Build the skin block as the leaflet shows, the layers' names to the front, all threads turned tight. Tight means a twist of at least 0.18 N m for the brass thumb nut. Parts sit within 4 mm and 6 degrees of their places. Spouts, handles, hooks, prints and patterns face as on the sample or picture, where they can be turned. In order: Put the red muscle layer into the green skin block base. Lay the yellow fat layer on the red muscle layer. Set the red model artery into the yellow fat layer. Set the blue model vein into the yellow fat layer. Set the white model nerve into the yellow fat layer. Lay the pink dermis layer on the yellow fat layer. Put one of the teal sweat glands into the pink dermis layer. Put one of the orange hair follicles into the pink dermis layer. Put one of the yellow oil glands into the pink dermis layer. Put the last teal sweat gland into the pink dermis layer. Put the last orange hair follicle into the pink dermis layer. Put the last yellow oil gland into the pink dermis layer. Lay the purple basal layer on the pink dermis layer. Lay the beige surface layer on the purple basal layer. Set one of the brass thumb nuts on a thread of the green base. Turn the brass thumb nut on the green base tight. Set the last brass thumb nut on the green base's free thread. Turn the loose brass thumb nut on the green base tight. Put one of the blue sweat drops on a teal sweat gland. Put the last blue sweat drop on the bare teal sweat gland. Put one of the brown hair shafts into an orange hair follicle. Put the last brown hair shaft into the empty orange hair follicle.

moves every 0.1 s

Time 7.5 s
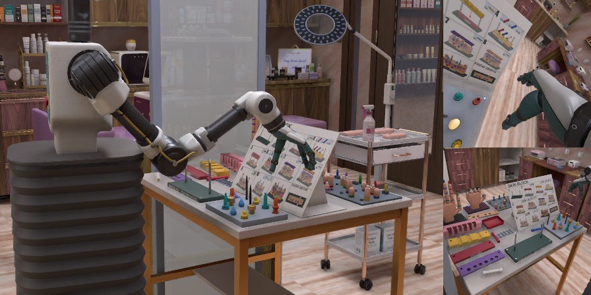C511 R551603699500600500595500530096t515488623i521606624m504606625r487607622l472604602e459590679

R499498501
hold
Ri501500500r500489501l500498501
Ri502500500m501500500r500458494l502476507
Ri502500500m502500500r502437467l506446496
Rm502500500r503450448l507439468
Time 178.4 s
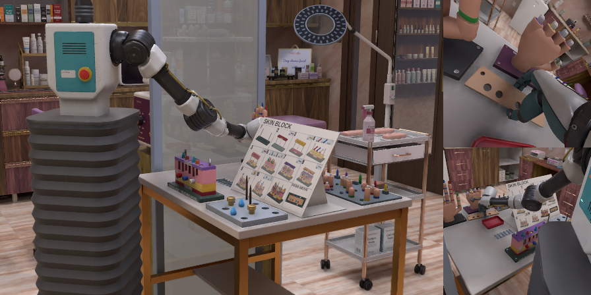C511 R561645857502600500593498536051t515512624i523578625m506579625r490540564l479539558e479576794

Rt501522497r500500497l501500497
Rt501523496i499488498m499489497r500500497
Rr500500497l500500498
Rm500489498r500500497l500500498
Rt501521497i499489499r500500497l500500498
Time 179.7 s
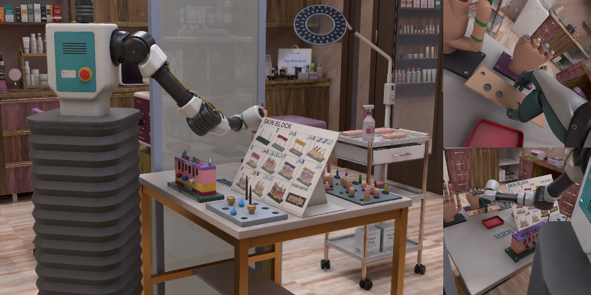C511 R553631854502600501591498541051t515512624i524578625m506578625r490542556l478541551e483577779

R457471486500492500500
R454469488500491501500
R454467497500490501500
R456466508500489501500
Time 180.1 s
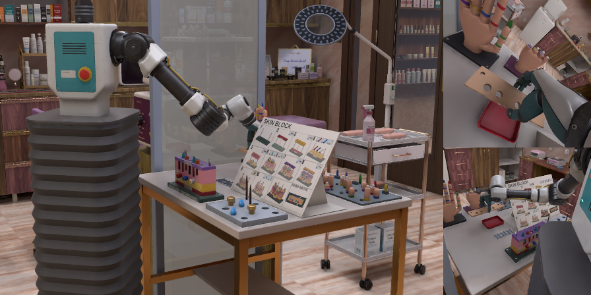C511 R536620851502600501585498552051t515512624i524578625m506578625r490543556l478541551e487574761

R462466522500489501500
R468466533500490500500
R473468540500491500500
R476471541500491500500
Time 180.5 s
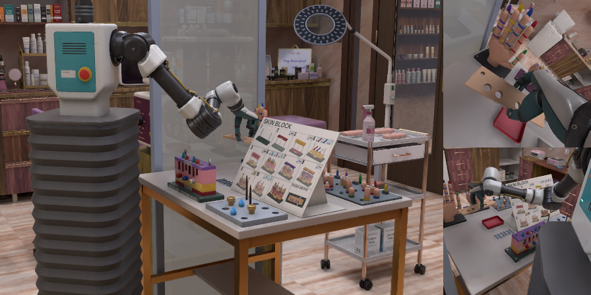C511 R524607863502600502578498563051t515512624i524578625m506578625r490543556l478541551e483578769

R481475535500492501500
R485481526500494501500
R492488514500497500500
R496494505
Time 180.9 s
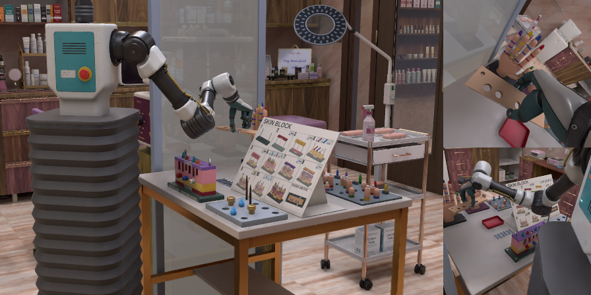C511 R519601873501600502573498568051t515512624i524578625m506578625r490543556l478541551e477581783

hold
hold
hold
hold
B497502498
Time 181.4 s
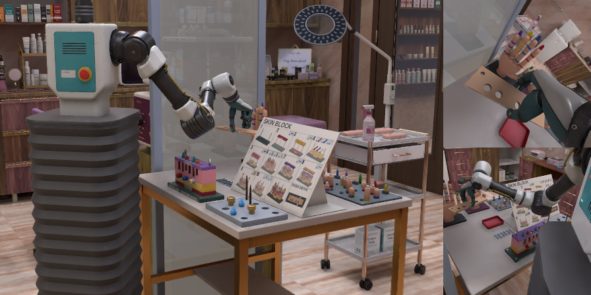C511 R519601873501600502573498568051t515512624i524578625m506578625r490543556l478541551e477581783

B490507494
B482514490
B474520485
B467526481
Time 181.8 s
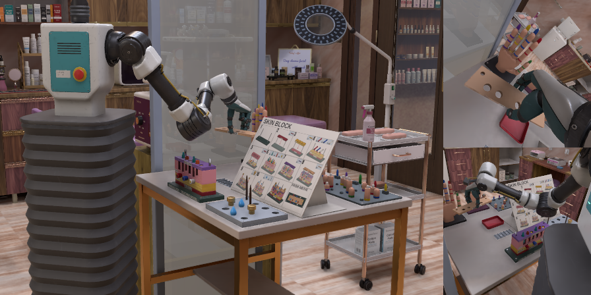C511 R517602866501600501574499567051t515512624i524578625m506578625r490543556l478541551e471581774

B460531477
B455535474
R498498500 B453537473
B451539471
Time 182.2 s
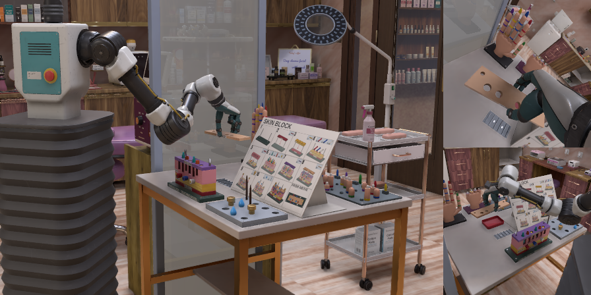C511 R504601839501600502579498561051t515512624i524578625m506578625r490543556l478541551e454581754

B450539470
B450539470
B453537473
B457534475
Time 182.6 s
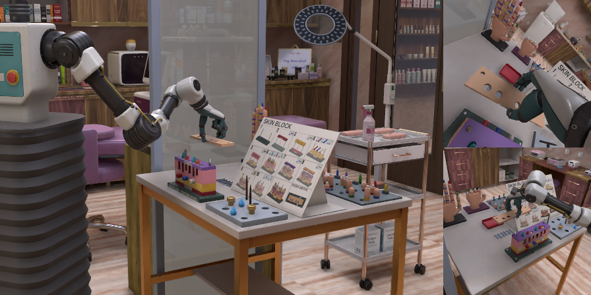C511 R491601815501600502584498555051t515512624i524578625m506578625r490543556l478541551e432581731

B461530477
R502500502499500500500 B466526480
R501500502 B474520485
B482514490
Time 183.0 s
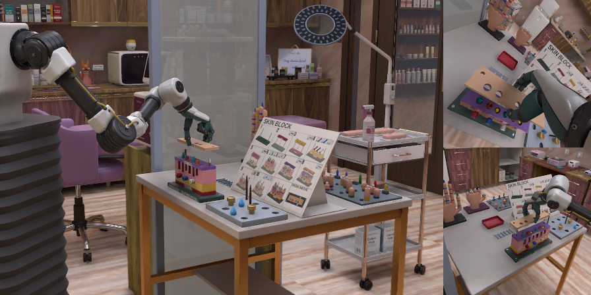C511 R478601795502600501587498549051t515512624i524578625m506578625r490543556l478541551e416581717

B490508494
hold
hold
hold
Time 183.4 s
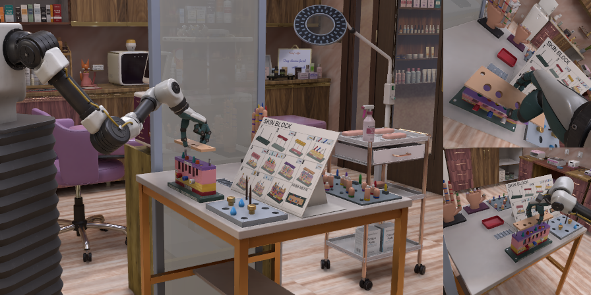C511 R476601791501600501588498548051t515512624i524578625m506578625r490543556l478541551e412581715

hold
hold
hold
hold
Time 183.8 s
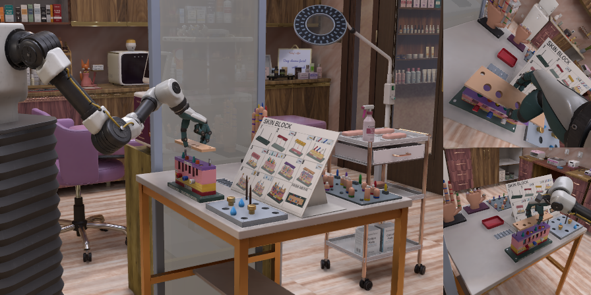C511 R475601791501600501588498548051t515512624i524578625m506578625r490543556l478541551e412581715

hold
hold
R499504501
R499510501
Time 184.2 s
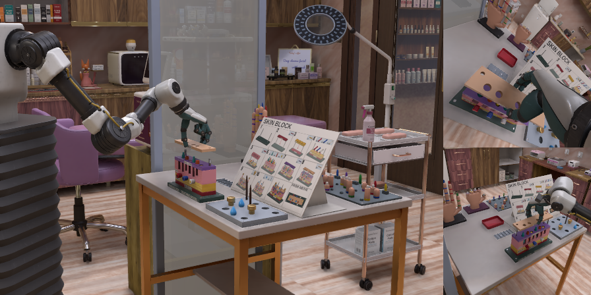C511 R475602791502600501588498548051t515512624i524578625m506578625r490543556l478541551e412582715

R498513500t500516498
R498510500
R498506500
hold
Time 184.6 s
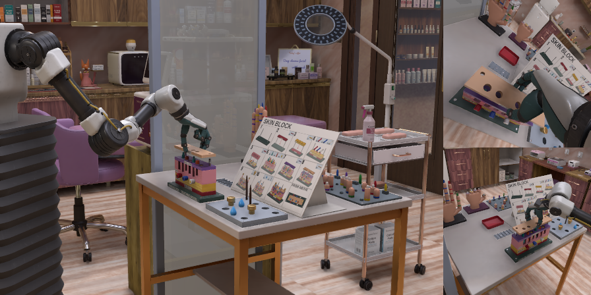C511 R475606791501600501588498548051t515512624i524578625m506578625r490543556l478541551e410583715

hold
hold
R499501500
R500503500
